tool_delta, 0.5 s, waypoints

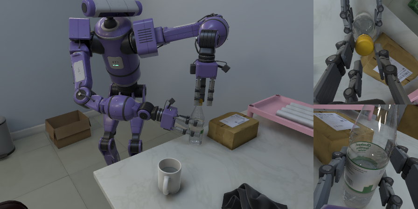R 186 476 837, 96 17 -24, -24 0 -97, 56. L 196 348 836, 0 100 1, 9 -1 100, 29. Camera 569, 0 41 91, 100 0 0

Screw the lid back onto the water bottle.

R499500500500500500496 L506487502501500606492
